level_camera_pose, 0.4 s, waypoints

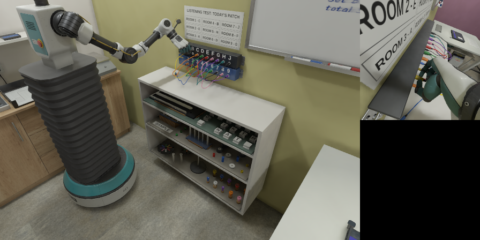R 28 512 1472, 24 94 25, 71 0 -70, 2, tips 17 35 106, 18 59 110, 7 45 62, -11 43 56, -22 42 51. Base. Camera 1549, -2 58 81, 100 3 0
R507628618524594525571500430002t500500500i500500500m500500500r500500500l500500500 B500500500

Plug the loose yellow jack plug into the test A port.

R507628618524594525572501430008t500497500i499505498m500500507r500497508l501497505
